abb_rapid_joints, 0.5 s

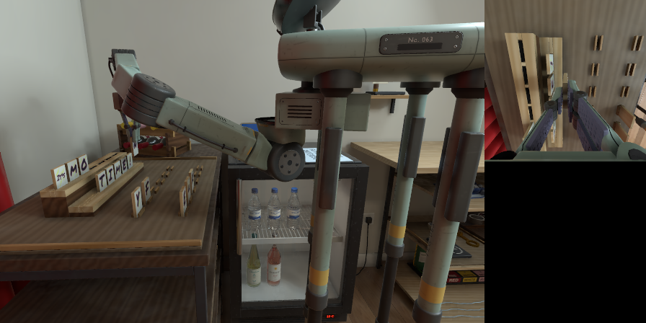R joints -39 115 75 84 65 105 21, 734 -75 1038, 0 -1 -100, -96 -29 0, 7. Torso joints 594. Base. Camera 143 730 1200, 24 -94 -26, -97 -25 0
MoveAbsJ [-39.1,115.0,75.3,84.4,65.2,105.4,21.0], vmax, fine, tool0;
g_MoveTo 6.9;
Set_torso [594.1];
Set_base [0.0,0.0,0.0];

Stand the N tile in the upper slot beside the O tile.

MoveAbsJ [-42.2,113.2,77.6,71.2,70.9,108.2,38.3], vmax, fine, tool0;
g_MoveTo 0.1;
Set_base [-0.2,-0.1,0.0];
